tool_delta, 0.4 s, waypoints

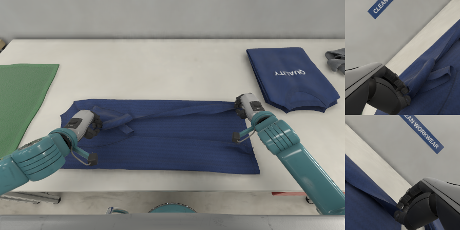R 244 502 349, 0 91 42, 1 -42 91, 2, tips 16 41 122, 20 57 124, 4 58 124. L -253 489 259, 0 97 26, 0 26 -97, 1, tips 16 -42 122, 20 -57 124, 4 -57 124. Base. Head 0 57. Camera 1331, 0 84 54, 100 0 0

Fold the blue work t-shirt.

R500495499504500500499t500503499i500497499m500499500 L500514500492500500499t500498499i500502499m500500500
